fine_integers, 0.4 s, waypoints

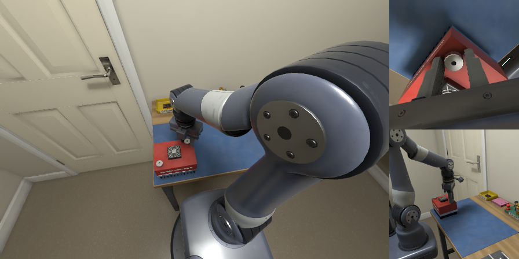R 347 114 108, 0 0 -100, -56 -83 0, 31. Base. Camera 14 141 624, 60 -10 -80, -17 -99 0
34668,11386,10791,30006,-9188,52,3136,0,0,0

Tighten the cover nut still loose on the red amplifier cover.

34675,11400,10829,31280,2509,52,1936,6,0,0
